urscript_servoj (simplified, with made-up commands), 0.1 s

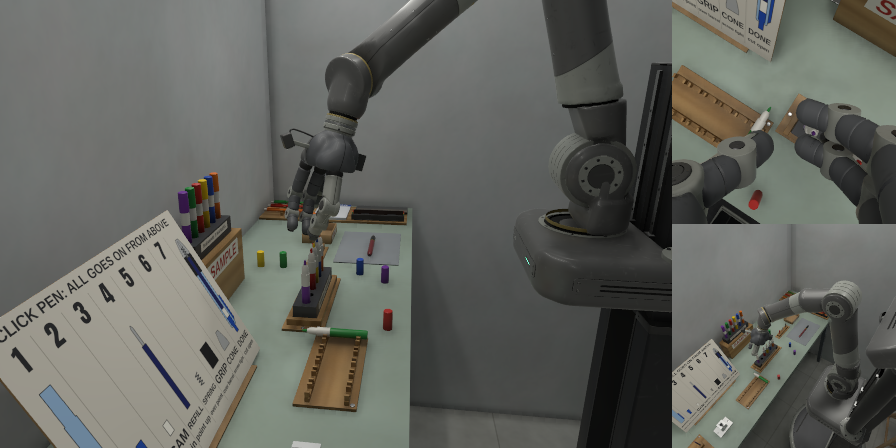R joints 1 8 1 122 11 43 33, 550 63 216, 25 23 -94, 50 -86 -8, 16, tips 0 -21 175, 30 18 178, 0 19 178, -30 124 157. Torso joints 777. Base. Camera 365 950 522, 15 -94 -32, -99 -15 -1
servoj([0.0184, 0.1443, 0.0172, 2.1293, 0.1975, 0.7466, 0.5790])
rq_move(228)
set_thumb([0.000, -0.021, 0.175])
set_index([0.030, 0.018, 0.178])
set_middle([0.000, 0.019, 0.178])
set_ring([-0.030, 0.124, 0.157])
set_torso([0.777])
set_base([0.000, 0.000, 0.0000])

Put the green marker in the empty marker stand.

servoj([-0.1210, 0.1997, -0.0134, 2.0572, -0.0703, 0.8264, 0.9645])
rq_move(227)
set_thumb([0.000, -0.020, 0.176])
set_ring([-0.030, 0.124, 0.158])
set_base([0.000, 0.000, -0.0003])
